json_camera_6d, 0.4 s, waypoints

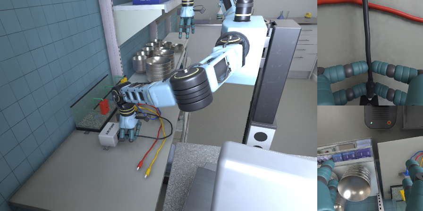R 151 -386 1061, 5 86 51, -36 49 -79, 112, tips 19 -66 131, 19 66 131, -19 66 131, -19 -66 131. L -110 142 831, 8 86 51, -21 51 -83, 2, tips 19 8 108, 19 -10 107, -19 -11 107, -19 12 107. Base. Camera 1465, -5 -86 -51
{"right": {"position": [0.151, -0.386, 1.061], "rotation": [0.932, 0.145, -0.332, -0.359, 0.494, -0.792], "gripper": 0.112, "thumb": [0.019, -0.066, 0.131], "index": [0.019, 0.066, 0.131], "middle": [-0.019, 0.066, 0.131], "ring": [-0.019, -0.066, 0.131]}, "left": {"position": [-0.110, 0.142, 0.831], "rotation": [0.974, 0.044, -0.221, -0.212, 0.513, -0.832], "gripper": 0.002, "thumb": [0.019, 0.008, 0.108], "index": [0.019, -0.010, 0.107], "middle": [-0.019, -0.011, 0.107], "ring": [-0.019, 0.012, 0.107]}, "base": [0.000, 0.000, 0.000]}

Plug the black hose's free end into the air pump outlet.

{"right": {"position": [0.152, -0.386, 1.061], "rotation": [0.932, 0.145, -0.332, -0.359, 0.493, -0.792], "gripper": 0.112, "thumb": [0.019, -0.066, 0.131], "index": [0.019, 0.066, 0.131], "middle": [-0.019, 0.066, 0.131], "ring": [-0.019, -0.066, 0.131]}, "left": {"position": [-0.114, 0.141, 0.834], "rotation": [0.979, 0.096, -0.180, -0.204, 0.513, -0.834], "gripper": 0.000, "thumb": [0.019, -0.006, 0.095], "index": [0.019, 0.011, 0.088], "middle": [-0.019, 0.007, 0.091], "ring": [-0.019, -0.007, 0.091]}, "base": [0.000, 0.000, 0.000]}
